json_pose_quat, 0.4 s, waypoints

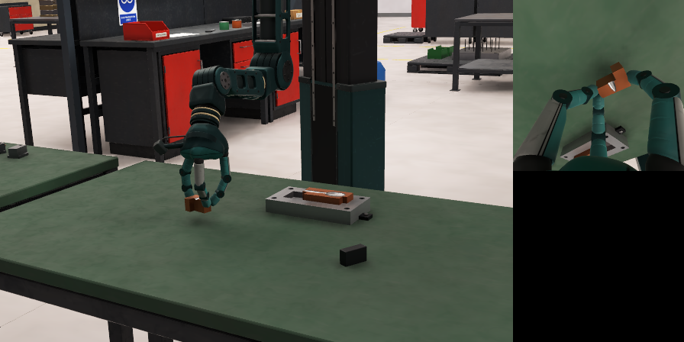R 361 191 52, 0 0 -100, -69 -72 0, 32, tips 0 -9 152, 47 27 154, -8 4 153. Base. Camera 958 1482 497, -47 -84 -26, -87 49 -4
{"arm": {"position": [0.361, 0.191, 0.052], "rotation": [0.000, -0.928, 0.372, 0.002], "gripper": 0.032, "thumb": [0.000, -0.009, 0.152], "index": [0.047, 0.027, 0.154], "middle": [-0.008, 0.004, 0.153]}, "base": [0.000, 0.000, 0.000]}

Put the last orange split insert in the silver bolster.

{"arm": {"position": [0.310, 0.223, 0.095], "rotation": [-0.002, -0.988, 0.153, 0.000], "gripper": 0.017, "thumb": [0.000, -0.003, 0.150], "index": [0.027, 0.016, 0.152], "middle": [0.000, 0.000, 0.148]}}
